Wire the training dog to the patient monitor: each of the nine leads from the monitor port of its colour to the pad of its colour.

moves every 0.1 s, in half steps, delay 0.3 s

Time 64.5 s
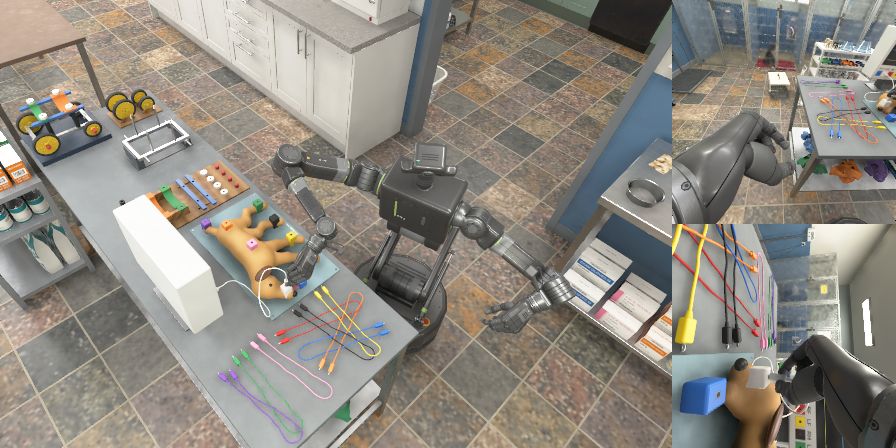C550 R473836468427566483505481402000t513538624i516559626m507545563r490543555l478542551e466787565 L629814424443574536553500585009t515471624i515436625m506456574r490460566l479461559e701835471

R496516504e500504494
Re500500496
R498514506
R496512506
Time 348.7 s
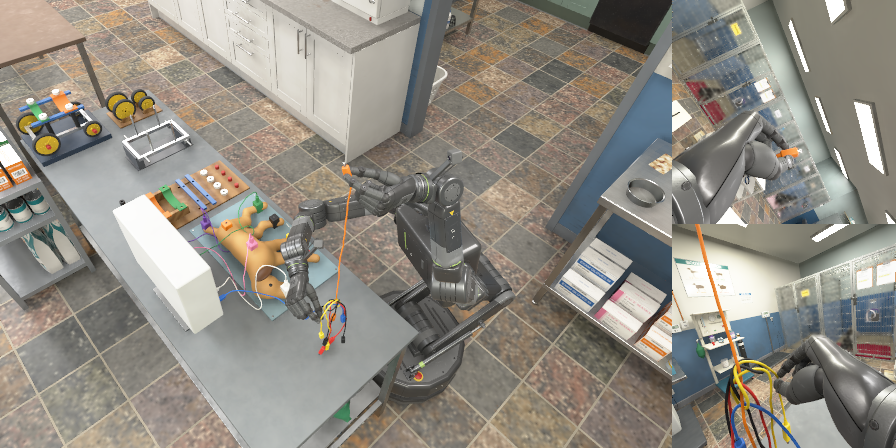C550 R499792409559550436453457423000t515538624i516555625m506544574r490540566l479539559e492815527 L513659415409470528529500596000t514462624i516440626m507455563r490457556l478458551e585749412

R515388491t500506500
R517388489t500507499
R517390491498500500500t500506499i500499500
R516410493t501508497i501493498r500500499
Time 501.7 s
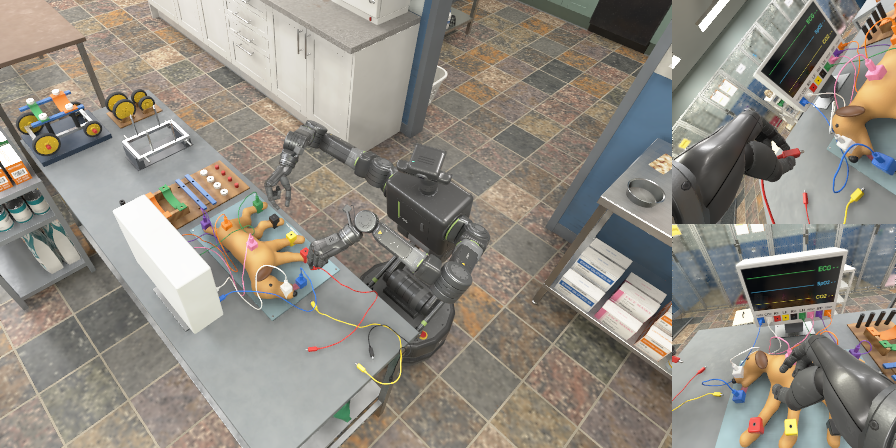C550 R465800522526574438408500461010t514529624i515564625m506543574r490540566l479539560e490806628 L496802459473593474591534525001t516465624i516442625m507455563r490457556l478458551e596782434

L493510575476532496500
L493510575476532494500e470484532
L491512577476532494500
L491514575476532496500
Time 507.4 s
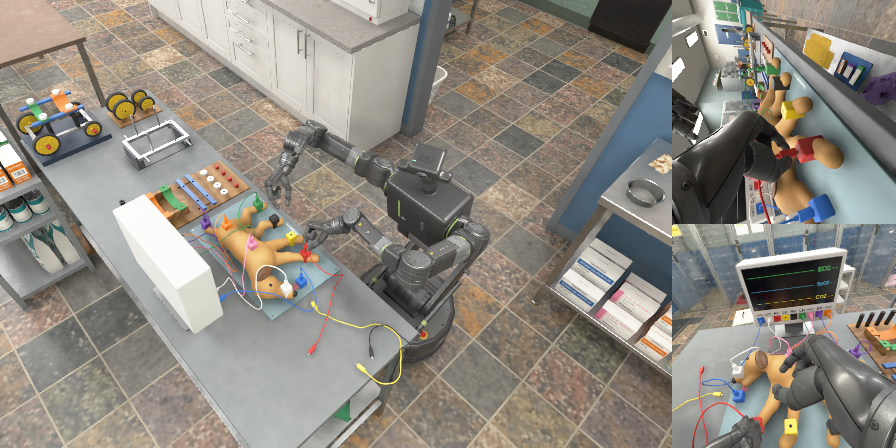C550 R465800522526574438408500461010t514529624i515564625m506543574r490540566l479539560e490805628 L488842509446569451568501426000t512462623i516441626m507455563r490457556l478458551e572791450

L506512496
L506514496
hold
L506514496
L506514498
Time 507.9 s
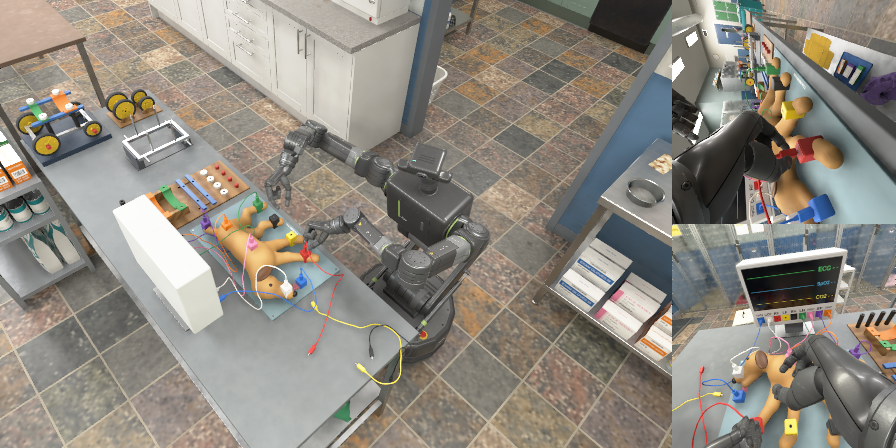C550 R465800522526574438408500461010t514529624i515564625m506543574r490540566l479539560e490805628 L488842509446569451568501427000t512462623i516441626m507455563r490457556l478458551e572791450

hold
L502514496
L500514494t508476490
L499514492
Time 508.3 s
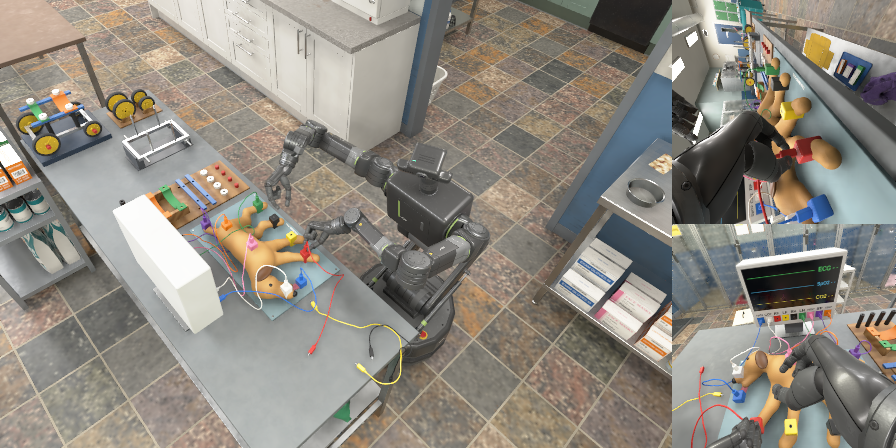C550 R465800522526574438408500461010t514529624i515564625m506543574r490540566l479539560e490805628 L488843510446569451568501427000t512462623i516441626m507455563r490457556l478458551e572792450

L499512490
L501512490
L505512492
L506512494
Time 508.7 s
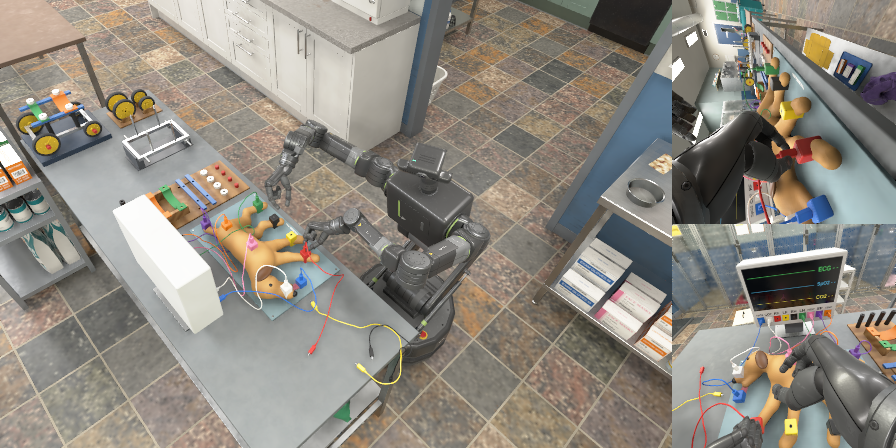C550 R465800522526574438408500461010t514529624i515564625m506543574r490540566l479539560e490805628 L488843509446569451568501427000t513463623i516441626m507455563r490457556l478458551e572792450

hold
L504512496
hold
hold
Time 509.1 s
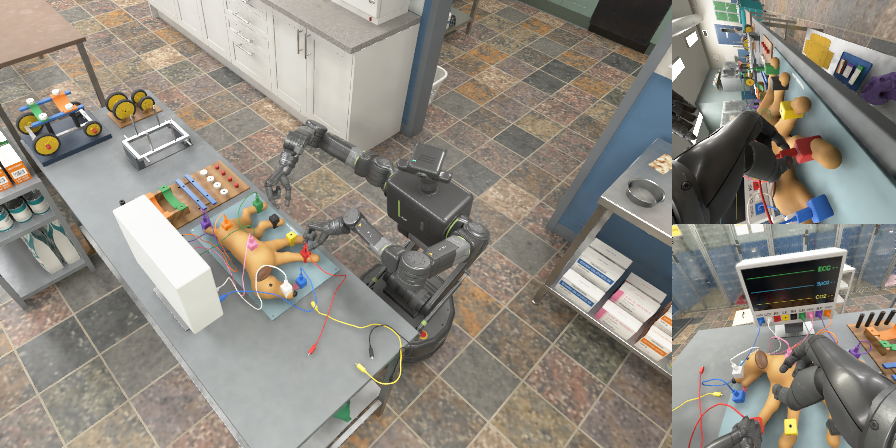C550 R465800522526574438408500461010t514529624i515564625m506543574r490540566l479539560e490805628 L488843509446569451568501426000t513462623i516441626m507455563r490457556l478458551e572792450

hold
L504504498
L504498500
L502494500
L504494500
hold
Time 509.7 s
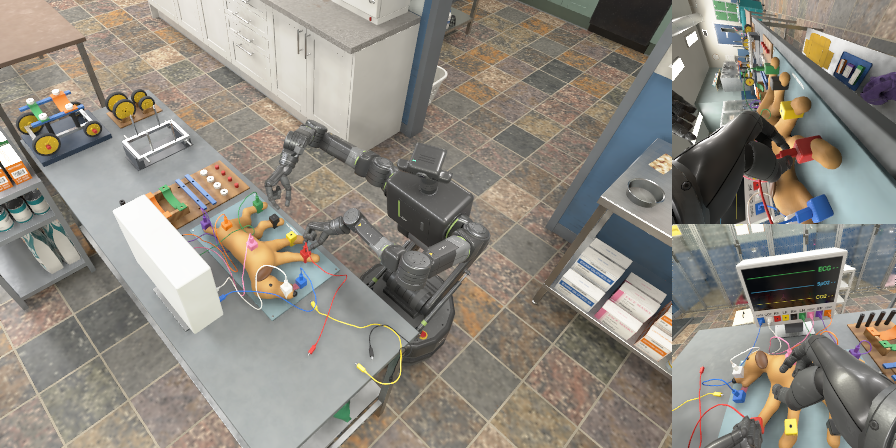C550 R465800522526574438408500461010t514529624i515564625m506543574r490540566l479539560e490805628 L488843509447569451568500427000t513462623i516441626m507455563r490457556l478458551e572792450

hold
L504496500t503487496i502515495
L506490502t499500500i500501500
L517462513504496502500t500501500i500499500e505472508
L530428526510492503500t500501500i500499500
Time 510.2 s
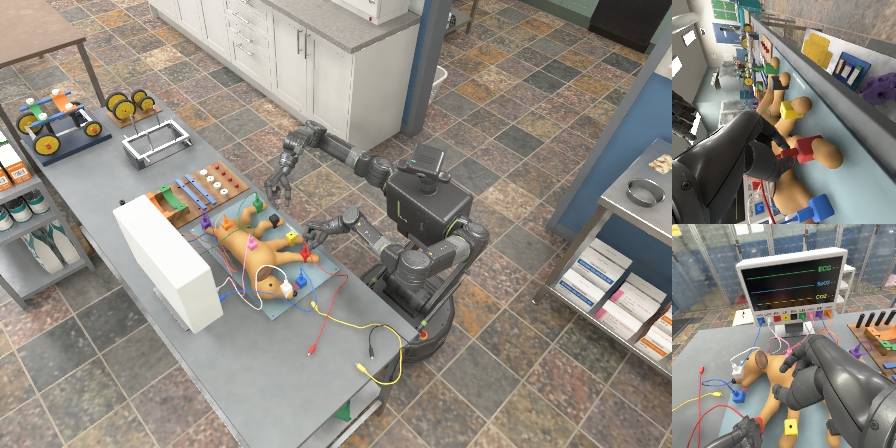C550 R465800522526574438408500461010t514529624i515564625m506543574r490540566l479539560e490805628 L487842509447569451568500427000t514463623i516441626m507455563r490457556l478458551e572791450

L530406524518484503500t500502499i500499499
L519404513526478502500t500506500i499494499m500500502r500501502l500501501
L510406499530474504500t501509501i499493500m500499504r500502506l501502505
L509408489530474504500t501507501m500501504r500501504l500501503e518470499
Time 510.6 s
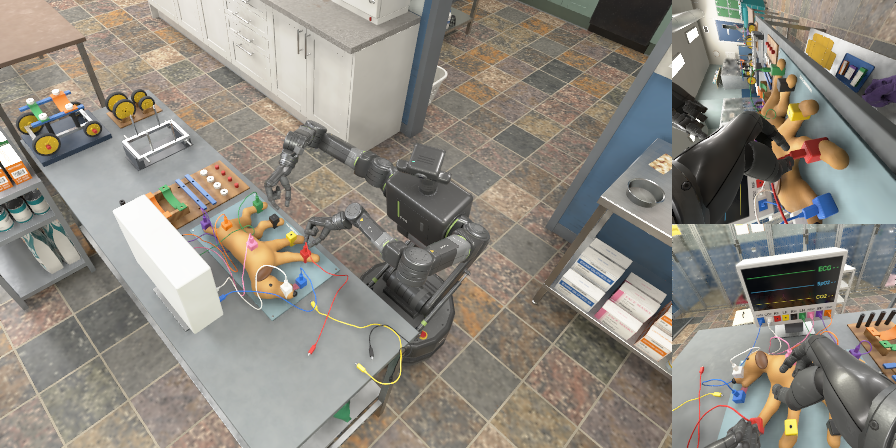C550 R465800522526574438408500461010t514529624i515564625m506543574r490540566l479539560e490806628 L490836512448570452570502428002t514464624i516440626m507455563r490457556l478458551e573787451

L520416473530474504500m500502507r500503504l501501505e529474484
R505498492500502502500 L533426456530472504500t500502500r500502504l501501504e540478471
R513504457500512502500 L544444441532472506500m499500505
R521510416500522500500 L550460431530474506500r500500502
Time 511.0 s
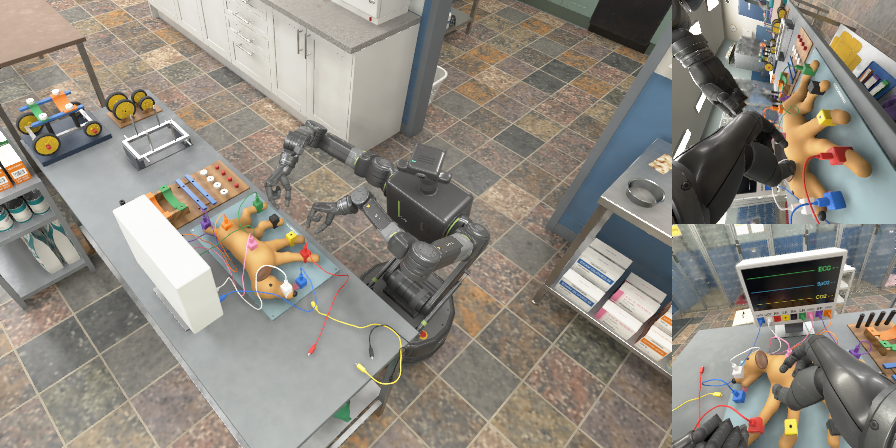C550 R465800522526574438408500461010t514529624i515564625m506543574r490540566l479539560e490806628 L493817513454578458580516443013t515472624i515433626m507455566r490458560l478460555e576781451

R523514392498530500500e463466418 L553474424530474504500m500500502r500500502l500500501
R525516386498532500500e462460404 L555482422530474504500
R527514390498532500500e465460394 L557488424530474504500m500500501r500499501
R525514392498530500500e470464382 L557492426530474504500
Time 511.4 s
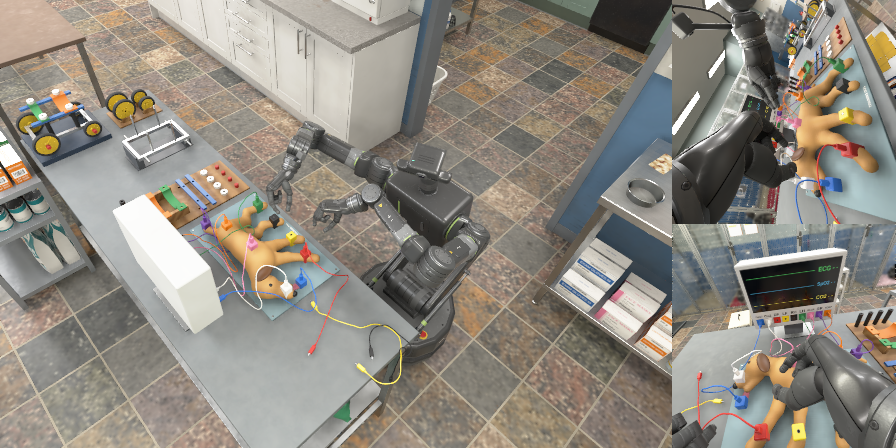C550 R466801515522574437405500468010t514529624i515564625m506543574r490540566l479539560e487804622 L501806503458585467588530464015t515474624i515432626m506456573r490460564l479461559e586779443

R523512390496532502500 L557492424530474504500
R525514390496532502500 L557494424530474504500
R525520390498532500500 L559494424530474504500e582528463
R525526392498530500500 L557494424530474504500e586526468
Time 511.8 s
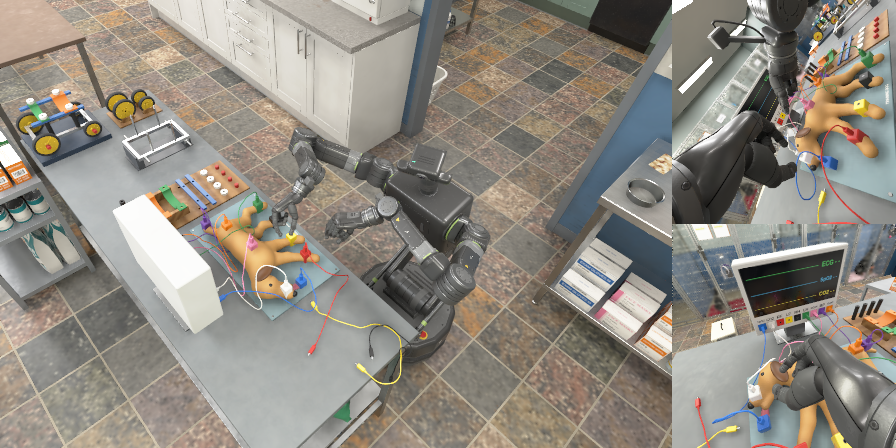C550 R470804492508574433401500489010t514529624i515564625m506543574r490540566l479539560e479796601 L512803488460589479592538487015t515474624i515432626m506457574r490460566l479461559e600783431

R523540398498530500500 L557494424530474504500
R522548410498528500500 L557494424530474502500
R514536445498520500500 L557496424530474502500
L557494424530474504500
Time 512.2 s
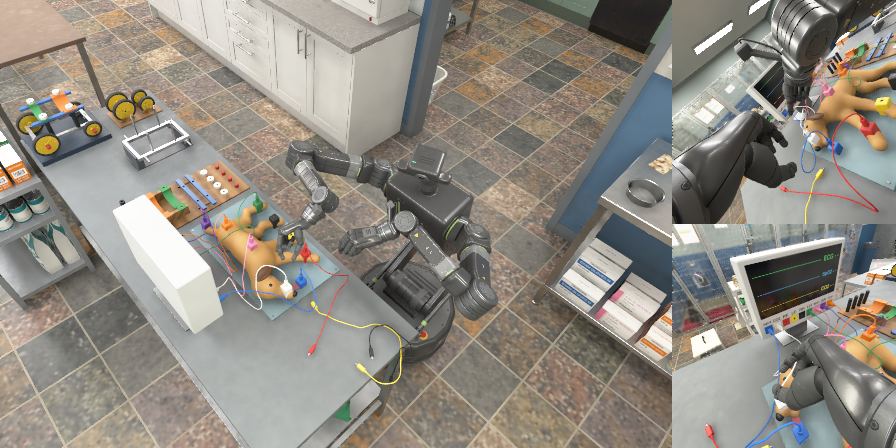C550 R474809470493573432401499510010t514529624i515564625m506543574r490540566l479539560e479790573 L523803473460591491590541513015t515474624i515432626m506457574r490460566l479461559e616789423

R500498502 L557494428530474504500
L556494430530474504500e584524503
L553496428530474504500
L555496424530472504500
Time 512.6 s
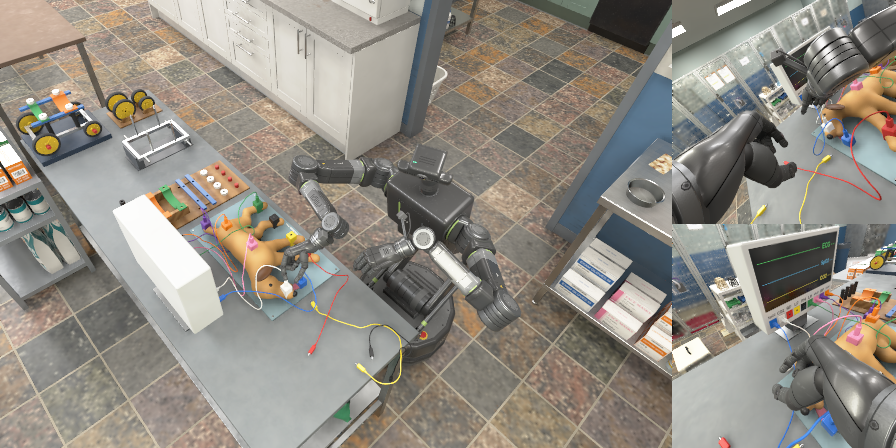C550 R476816457483572433403499524010t514529624i515564625m506543574r490540566l479539560e482791556 L534802457458591503585538537015t515474624i515432626m506457574r490460566l479461559e634796420

L557496424530474504500
L557494424530474504500
L557496426530474502500
L555494428530474502500
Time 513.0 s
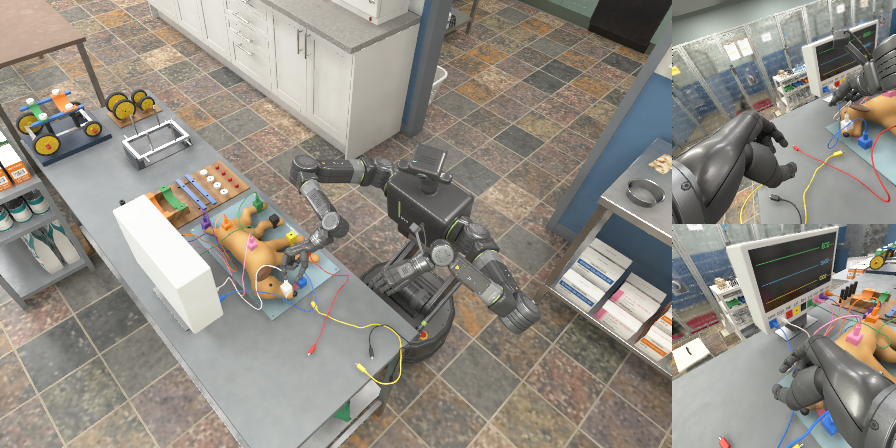C550 R476816457483572433403499524010t514529624i515564625m506543574r490540566l479539560e482791557 L545801443454587514575530559015t515474624i515432626m506457574r490460566l479461559e651801421

L555496428530474504500
L555496428528474504500
L548496439524478502500
L537496454520482503500
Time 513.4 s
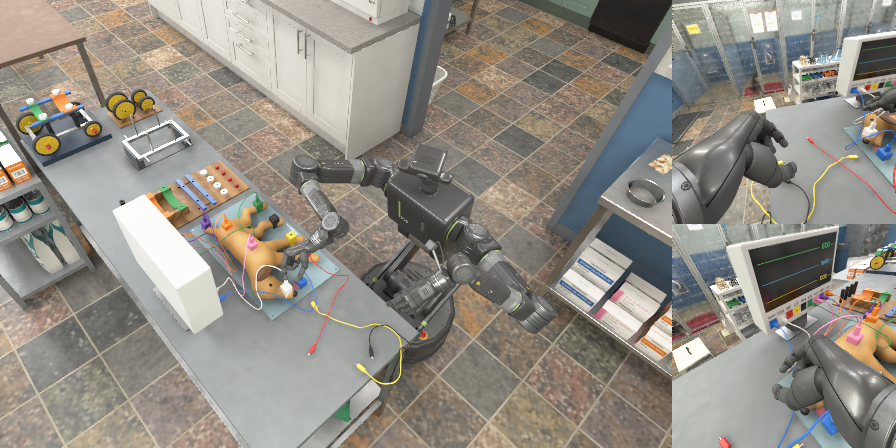C550 R477816457483572433403499524010t514529624i515564625m506543574r490540566l479539560e482791557 L556800428448582524562517577015t515474624i515432626m506457574r490460566l479461559e664806424

L524496470514488501500
R498498504 L515496483508492501500
hold
hold
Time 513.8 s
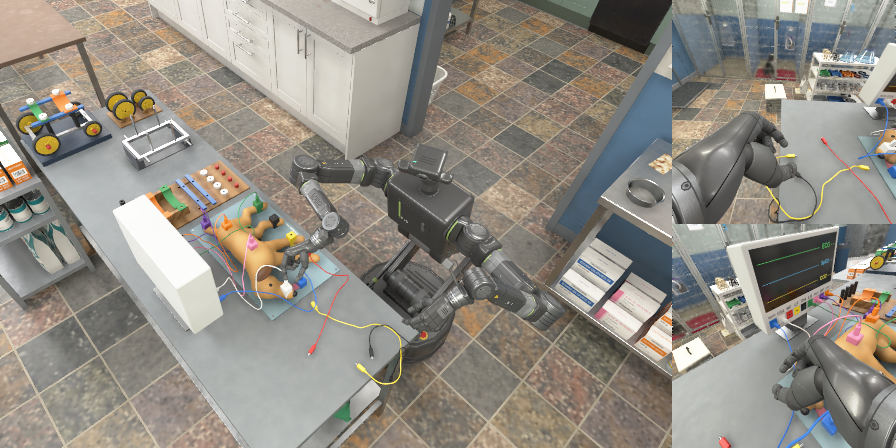C550 R477815457483572433403499524010t514529624i515564625m506543574r490540566l479539560e482791557 L566800415442576530549503587015t515474624i515432626m506457574r490460566l479461559e672808428

hold
hold
hold
R498498504 L498498504
L496498506
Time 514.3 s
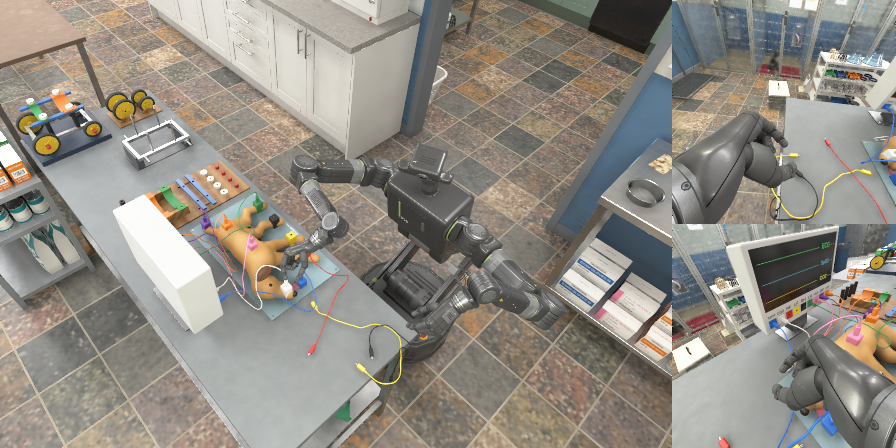C550 R476816457483572433403499524010t514529624i515564625m506543574r490540566l479539560e482791557 L568800413440574530546500589015t515474624i515432626m506457574r490460566l479461559e674808429

R496498504
R498498504
hold
hold
B500503500
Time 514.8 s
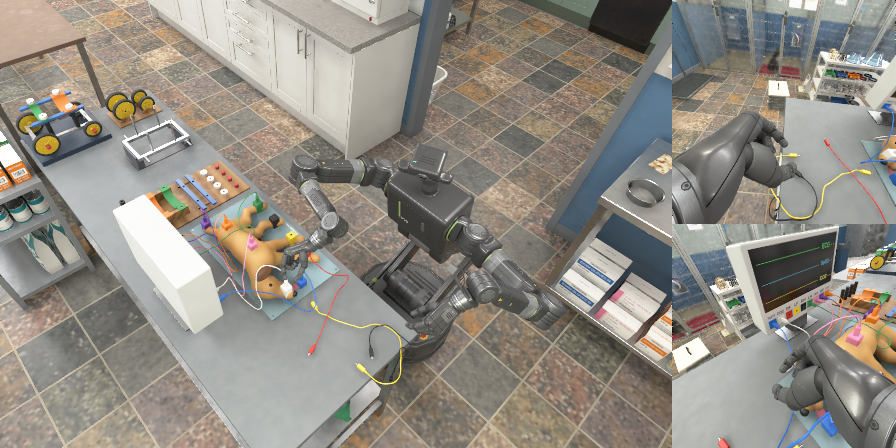C550 R476816457483572433403499524010t514529624i515564625m506543574r490540566l479539560e482791557 L567800413440574530546500589015t515474624i515432626m506457574r490460566l479461559e673808428

B500512500
B500526500
B500539500
B500548500
L508500495 B500553500
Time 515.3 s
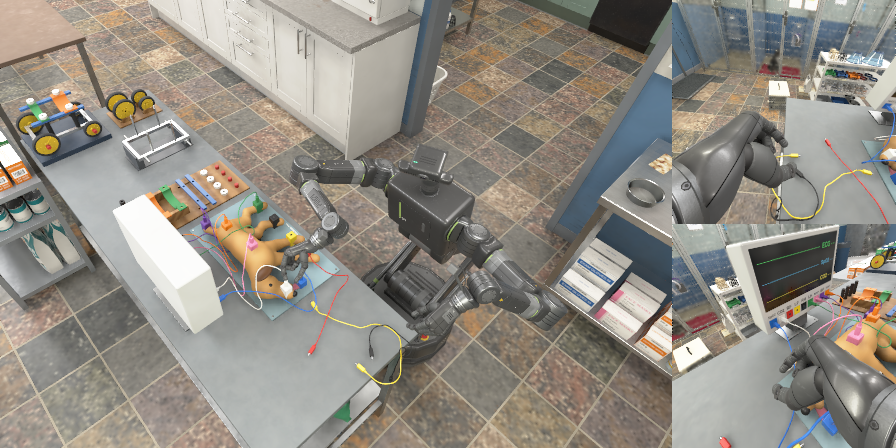C550 R477816456483572432403500524010t514529624i515564625m506543574r490540566l479539560e483791556 L568799412440574530546501589015t515474624i515432626m506457574r490460566l479461559e675808427

B499552500
B499545500
B500535500
B500523500
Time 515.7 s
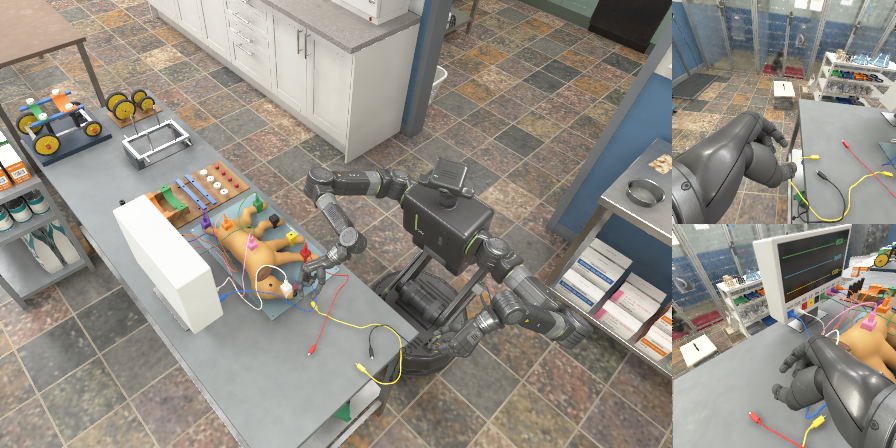C550 R492816440483572433403499524010t514529624i515564625m506543574r490540566l479539560e496791542 L584800395440574530546500589015t515474624i515432626m506457574r490460566l479461559e688808413

hold
hold
hold
hold
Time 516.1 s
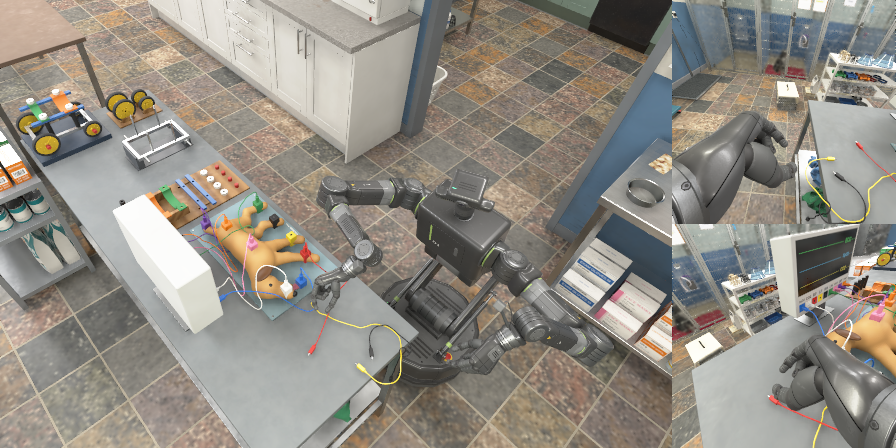C550 R502816430483572433403499524010t514529624i515564625m506543574r490540566l479539560e507791531 L593800385440574531546500589015t515474624i515432626m506457574r490460566l479461559e698808401

hold
hold
hold
hold
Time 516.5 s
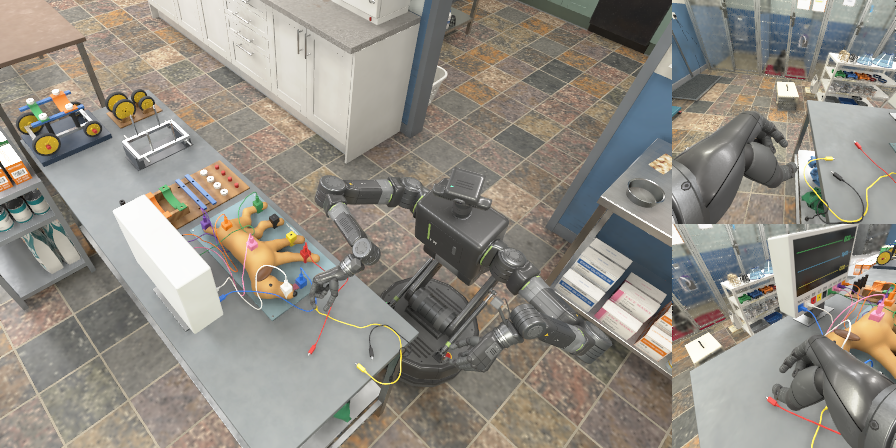C550 R501816431483572432403499524010t514529624i515564625m506543574r490540566l479539560e507791531 L592800387440574530546501589015t515474624i515432626m506457574r490460566l479461559e698808402

R500504502500502500500 L498496504
R505536486498510500500
R510572469498522500500 L502498502
R510596473498528500500
